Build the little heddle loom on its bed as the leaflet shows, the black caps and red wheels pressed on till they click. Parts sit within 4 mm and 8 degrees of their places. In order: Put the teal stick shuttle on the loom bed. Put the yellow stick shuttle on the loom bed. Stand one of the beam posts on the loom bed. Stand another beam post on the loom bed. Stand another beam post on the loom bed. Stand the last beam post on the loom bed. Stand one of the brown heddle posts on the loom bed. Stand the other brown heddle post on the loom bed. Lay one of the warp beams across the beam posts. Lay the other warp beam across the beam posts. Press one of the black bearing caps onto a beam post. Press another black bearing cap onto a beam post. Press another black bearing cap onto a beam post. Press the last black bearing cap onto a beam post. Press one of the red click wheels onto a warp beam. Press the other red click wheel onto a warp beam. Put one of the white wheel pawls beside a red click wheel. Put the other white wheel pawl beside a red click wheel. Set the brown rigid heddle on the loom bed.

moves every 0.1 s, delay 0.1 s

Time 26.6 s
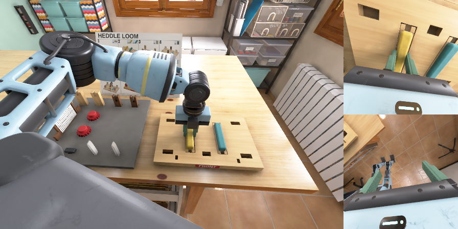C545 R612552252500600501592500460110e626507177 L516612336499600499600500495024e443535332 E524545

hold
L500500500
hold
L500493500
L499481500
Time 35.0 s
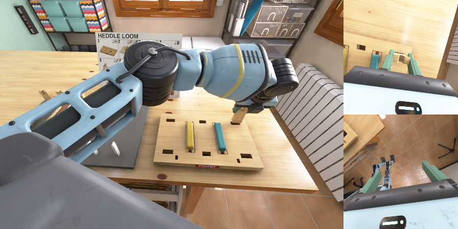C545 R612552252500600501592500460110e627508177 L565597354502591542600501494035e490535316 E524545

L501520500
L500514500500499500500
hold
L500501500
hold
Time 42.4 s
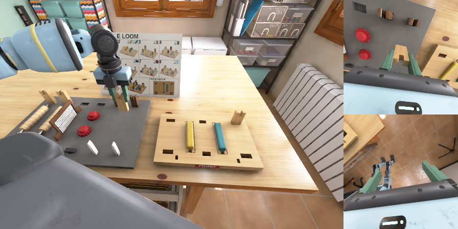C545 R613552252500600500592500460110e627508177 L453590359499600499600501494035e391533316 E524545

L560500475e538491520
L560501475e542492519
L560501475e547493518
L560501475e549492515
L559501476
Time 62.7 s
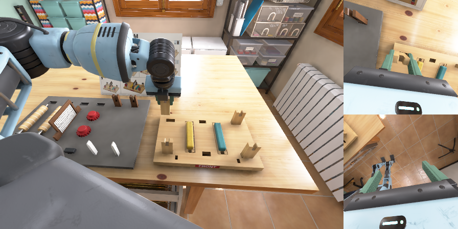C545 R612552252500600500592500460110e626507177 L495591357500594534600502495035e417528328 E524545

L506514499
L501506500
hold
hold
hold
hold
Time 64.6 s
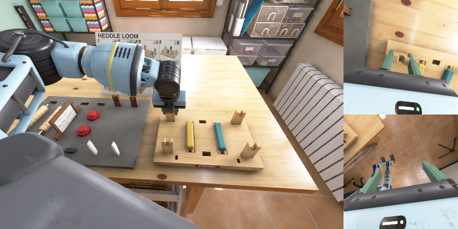C545 R612552252500600501592500460110e626507177 L498603357501594534600501495036e423533331 E524545

L500500500
L500493500
L500480500
L498463501
L495449502499500500500
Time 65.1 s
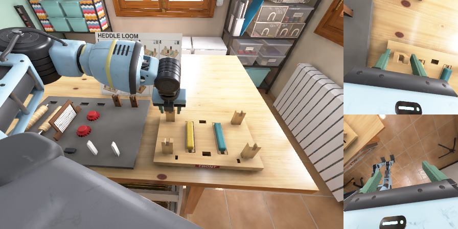C545 R612552252500600501592500460110e626507176 L498600357501594534600500495054e422532330 E524545

L485448508496500500497e485479492
L471459516492500501500e477484490
L459481523490500501500e474496491
L453502527489500501500
L451518528488500501497
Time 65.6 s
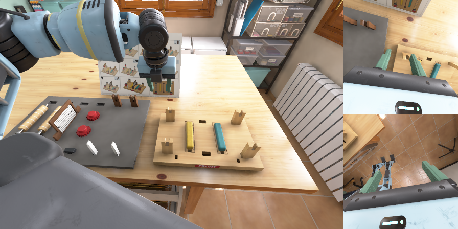C545 R612552252500600501592500460110e626507177 L486578363501597525600500494051e413524326 E524545

L451523528488500501500
L454524526489500501500
L457523524490500501500e493512499
L467522519493500501500e498507500
L480523511496500501500
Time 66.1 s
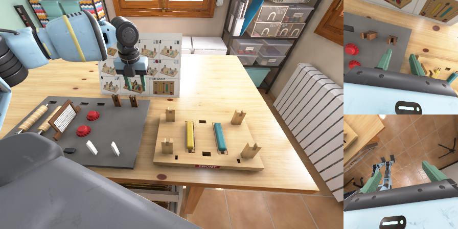C545 R612551252500600501592500460110e626507176 L461589377500600503600500494048e404532324 E524545

L492519505499500501497
L497512502500500501497
L500503501
hold
hold
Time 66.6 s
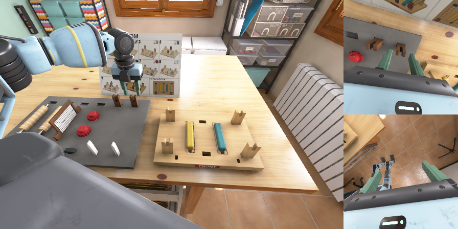C545 R612552252500600501592500460110e626507177 L456597380499600499600501494045e404535325 E524545

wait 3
L500509499
L499518499499499500500
L499524500
L500523500500500499460
L500515500500500499460
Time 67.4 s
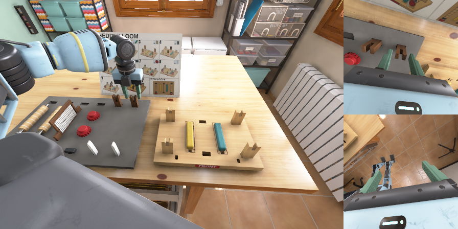C545 R612552252500600501592500460110e626507177 L456603380499600498600501495045e405538325 E524545

L499505500500500500461
hold
L500498500
L500487500
L502474499
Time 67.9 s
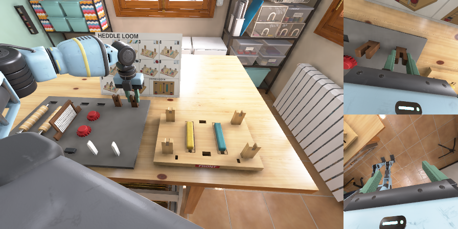C545 R612552252500600501592500460110e626507177 L455607380499600498600501495028e404540325 E524545

L510464496
L521463491e509482502
L536471487e517483505
L548482483e526489509
L555489480e532492510
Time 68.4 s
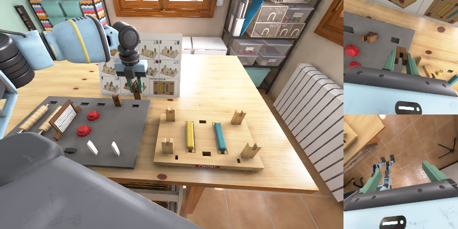C545 R612552252500600500592500460110e627507177 L464591377499600499600501495027e408532326 E524545

L558488480e536491509
L559489480e539492508
L558490479e541492506
L558490479e544492504
L559488479e545492501
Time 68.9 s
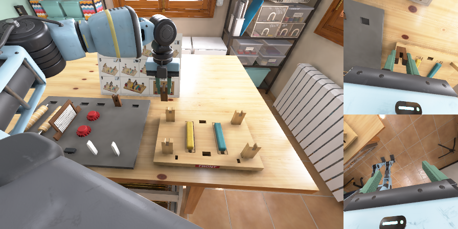C545 R612552252500600500592500460110e626507177 L495585366499600498600501495027e428528330 E524545

L559493479e550497500
L557498480e549499497
L549516482e542506496
L540534486
L524542492
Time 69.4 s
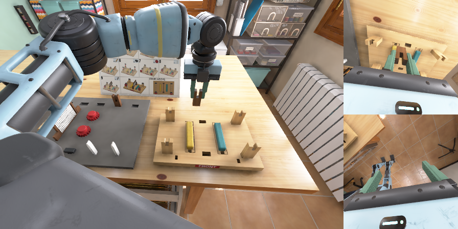C545 R612552252500600501592500460110e626507177 L525584356499600499600501495027e453527330 E524545

L510538497
L501523500501500499500
L499509500
L499502500
hold
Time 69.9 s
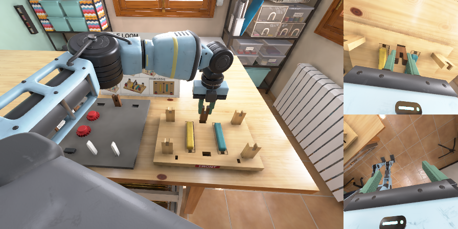C545 R612552252500600501592500460110e626507176 L531599353499600499600501495027e459535330 E524545

hold
L500500501
hold
hold
L501504499
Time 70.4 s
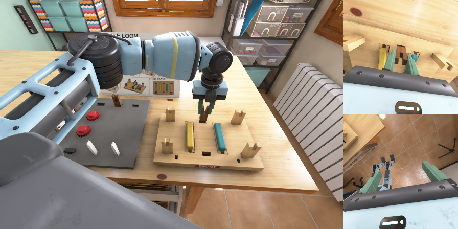C545 R612552252500600501592500460110e626507176 L531599354499600499600501495027e459535330 E524545

L501509499499501501500
L501516500
L501520501500500500500
L500514500
hold
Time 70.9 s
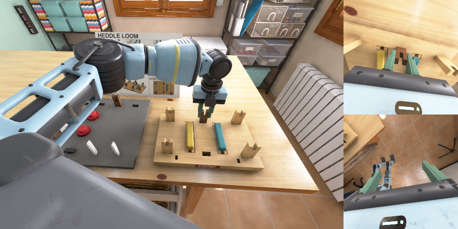C545 R612552252500600501592500460110e626507176 L532605353498600499600501494028e460539330 E524545

hold
L500501500500500500519
hold
hold
hold
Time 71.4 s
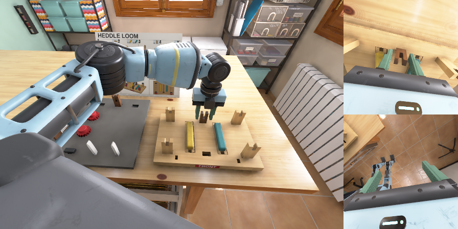C545 R612552252500600501592500460110e626507176 L532607353499600499600501494047e460539330 E524545

L500492500
L500479500e499486499
L496465501e495478499
L488454503e488476500
L474458507e475479502
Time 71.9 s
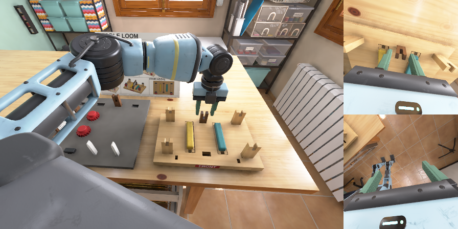C545 R612552252500600501592500460110e626507176 L531599354499600499600501494046e459534330 E524545

L457475513e460486504
L445491517e450494504
L439500518e447500502
L438503518e447503499
L438505518e449504496
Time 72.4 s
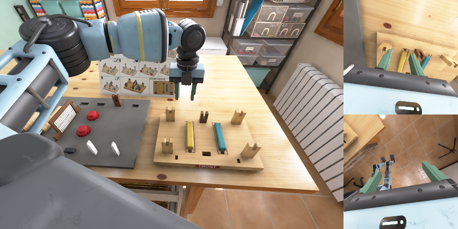C545 R612552252500600501592500460110e627507176 L508587360499600499600501494046e437528331 E524545

L439506518e452506493
L439503519e455505490
L437504519e457506488
L437505519e461506487
L438504518e464506486
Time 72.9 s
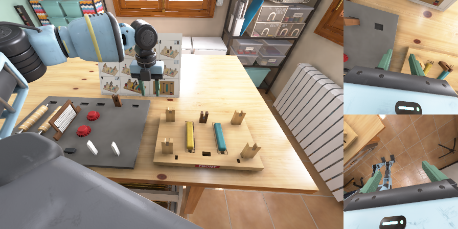C545 R612552252500600501592500460110e626507176 L474589370499600499600501494046e412531327 E524545

L439503518e467507485
L441505517e472507486
L447504516e478504487
L459508513
L476514508
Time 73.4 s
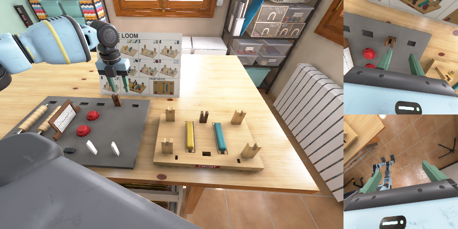C545 R612551252500600501592500460110e626507176 L442591379499600498600501494046e395534319 E524545

L489517503
L497509501501500500500
L500503500
hold
hold
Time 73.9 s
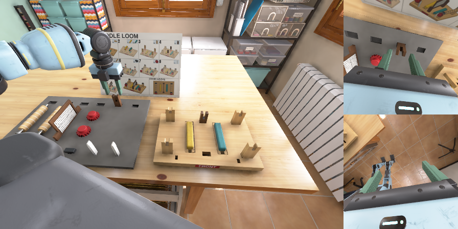C545 R612552252500600501592500460110e626507176 L435597381499600499600501494046e393537318 E524545

hold
L500508500
L500517500
L500524500500499500500
L500524500500499500460
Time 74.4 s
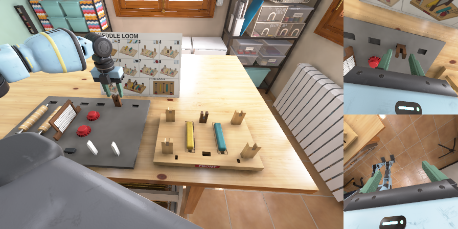C545 R612552252500600501592500460110e626507177 L436602381499600499600501494046e393538318 E524545

L500515500500500500460
L500505500500500500460
L500500500500500500469
hold
hold
L500498500
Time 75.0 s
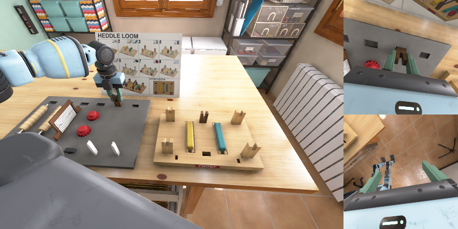C545 R612552252500600501592500460110e626507177 L436607381499600499600501495028e393540319 E524545

L500488500
L502476499
L510473493e499488498
L519478486e501489500
L532487477e503492501
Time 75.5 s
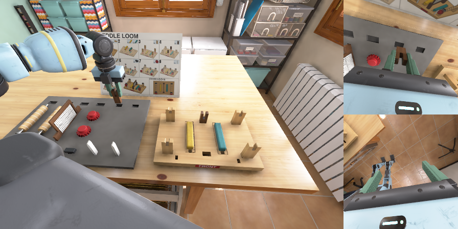C545 R612552252500600501592500460110e626507176 L438598379499600499600501495027e393537318 E524545

L543495470e507495504
L551498466e512495507
L553500463e517497510
L553498463e521495511
L553499462e525494512
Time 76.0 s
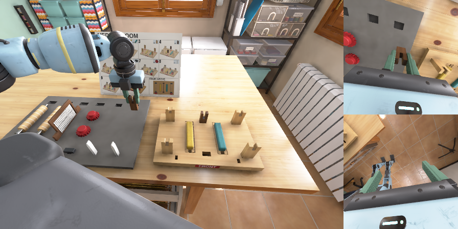C545 R612551252500600501592500460110e626507176 L463595362499600499600501495027e398534321 E524545

L554499462e529494513
L553499463e533494513
L553499463e539494513
L553498463e544495512
L552499463e546495510
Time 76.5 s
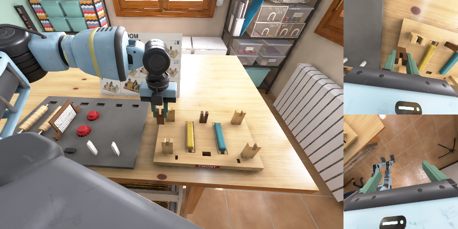C545 R612552252500600500592500460110e626507176 L492595342499600499600501495027e415531328 E524545

L552499463e549494507
L553499463e552495504
L553498463e553497501
L548499466e549498498
L539502472e541500496
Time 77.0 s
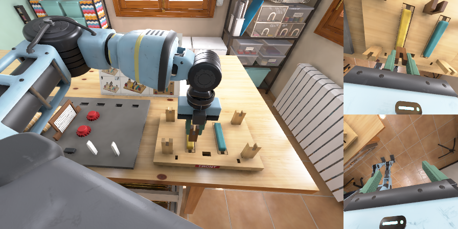C545 R612552252501600500592500460110e626507176 L520594323499600499600501495027e442528331 E524545

L525509483e526504497
L512516491e515508499
L504514497e506507500
L501506500
hold
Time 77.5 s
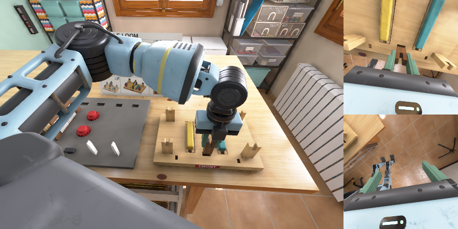C545 R612552252500600501592500460110e626508176 L529599316499600499600501495027e455530330 E524545

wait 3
L500500500
L500501500
L500504500
L500508501
L501515501501501500500
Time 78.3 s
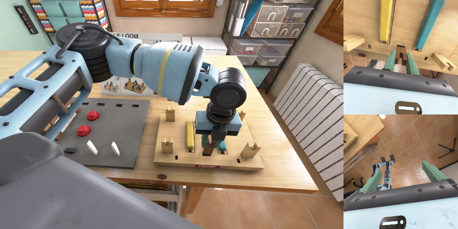C545 R612552252500600501592500460110e626507177 L529600316499600499600501495027e455531330 E524545

L500520500
L500515500
L500507501500500500500
hold
hold
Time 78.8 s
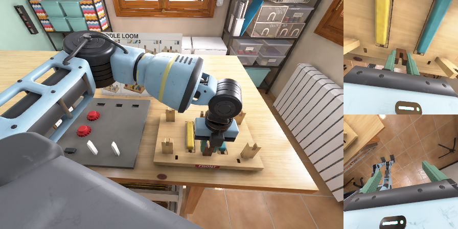C545 R612552252500600501592500460110e626507177 L530606316499600500600501494028e456535331 E524545

L500501500500500500519
hold
hold
hold
L500491500
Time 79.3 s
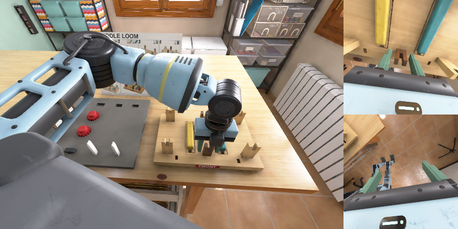C545 R612552252500600500592500460110e626507177 L529607316499600500600501494046e456535331 E524545

L500477500
L495463501e492478498
L485453503e482472498
L470458508
L453475512501500500500
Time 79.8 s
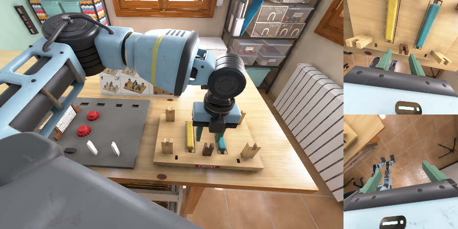C545 R612552252500600501592500460110e626507177 L525590317499600500600501494046e452527330 E524545

L440490516
L435498518e433502496
L435501518501500501500e434505491
L434502517e434507485
L434502517501500501500e434510479
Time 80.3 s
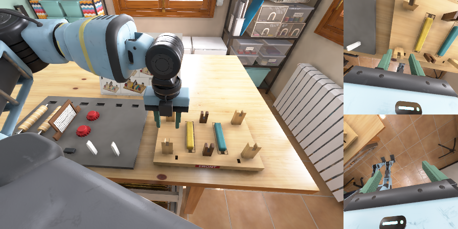C545 R612551251500600501592500460110e626507176 L493585325499600502600501494046e420525328 E524545

L434502518e436514474
L435503518501500500500e441515469
L434503518e444516464
L434502517501499501500
L434502517501499501500
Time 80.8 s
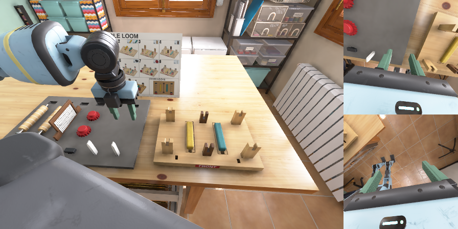C545 R612552252500600501592500460110e627508177 L458587335500600503600500494046e387532313 E524545

L433502518501500501500
L434502518
L435502518501500501500
L434501517502500501500
L434501518
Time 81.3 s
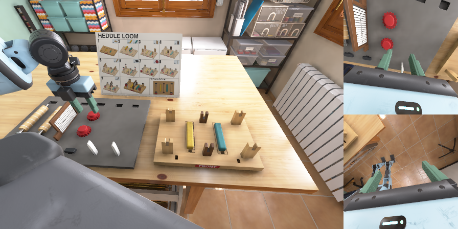C545 R612552252500600501592500460110e627507177 L423588344500600505600501494046e368542292 E524545

L434502518e488512474
L435502518501500500500e492511480
L435501518e494508484
L438508517502499501500e496504488
Re501500500 L445523515e498504493
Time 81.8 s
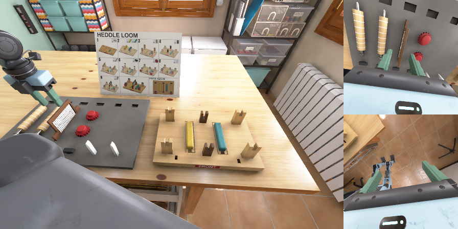C545 R612551251500600501592500460110e626507176 L387588352501600506600500494046e361547278 E524545

L458536512501500501500e500504495
L478541508e500503498
L492534504
L499517502
hold
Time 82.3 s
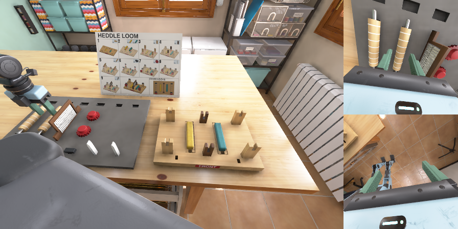C545 R612552252500600500592500460110e627508177 L372605356500600507600501494046e361549276 E524545

L501500500
hold
hold
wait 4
L500506500
L500513500
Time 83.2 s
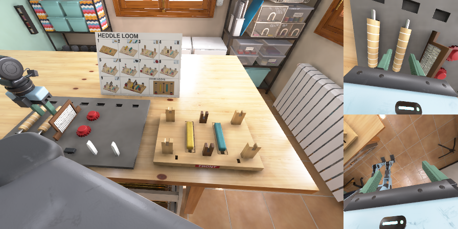C545 R612552252500600501592500460110e627508177 L372606356500600508600501494046e361549276 E524545

L500518500
L500518500500500499460
L500512500500500499460
L499504500500500500460
L500500500500500500469
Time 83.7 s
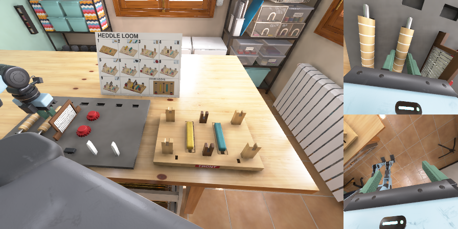C545 R612552252500600501592500460110e627508177 L372613356500600507600500494028e361549277 E524545

hold
L500500500
L500498500
L500486500
L501472500
L506456498
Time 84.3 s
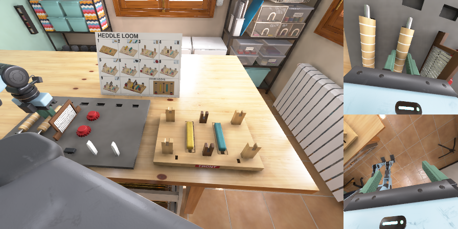C545 R612552252500600500592500460110e627508176 L372611356500600508600500494027e361549277 E524545

L515447497
L533454496
L550468494
L559483493500500500500
L563494492
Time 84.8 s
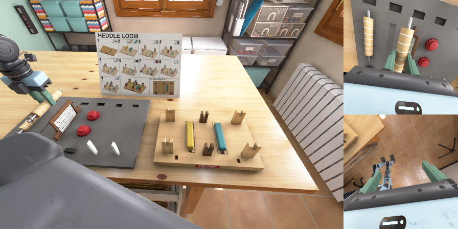C545 R612552252500600501592500460110e627508177 L385589355500600508600500494027e361547279 E524545

L565499492500500500500
L565499492
L565499492501500499500
L566499492e519488533
L565499492e524483536
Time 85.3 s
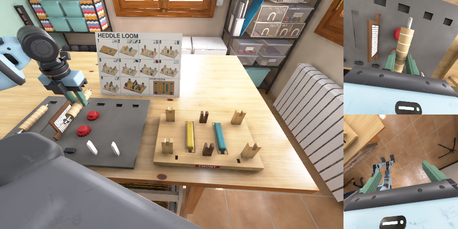C545 R612552252500600500592500460110e627508177 L419587351500600509600501495027e367543291 E524545

L565498492e528481536
L564499492501500500500e532483536
L564499492e539484537
L565499492e543485536
L564499492e547484533
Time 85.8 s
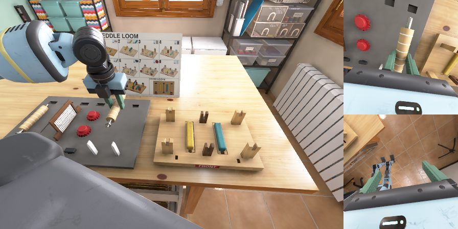C545 R612552252501600501592500460110e627508177 L454587347499599511600501495027e384534311 E524545

L565498492501501499500
L565498492
L565498491
L563499491e561492518
L563499492501500500500e560490512
